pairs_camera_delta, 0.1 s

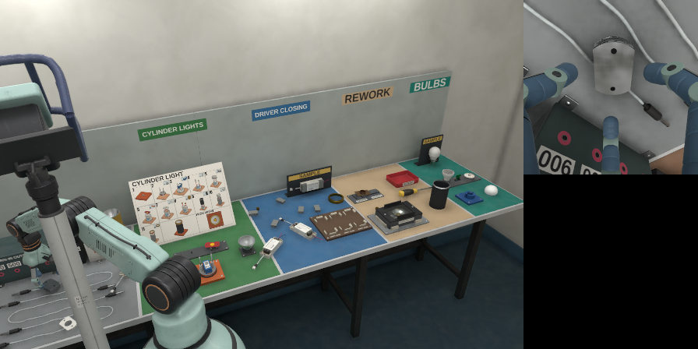R -828 393 1474, 6 87 50, -83 32 -46, 70, tips 0 -43 146, 37 22 147, -37 21 146. Base. Camera 1082, -5 -87 -49

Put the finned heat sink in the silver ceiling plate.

position x=+1 y=+0 z=+0 rotation rx=+0.1 ry=+0.0 rz=+0.2 thumb thumb_x=+0 thumb_y=+0 thumb_z=+0 index index_x=+0 index_y=+0 index_z=+0 middle middle_x=+0 middle_y=+0 middle_z=+0 | base forward=+0 left=+0 turn_left=+0.0
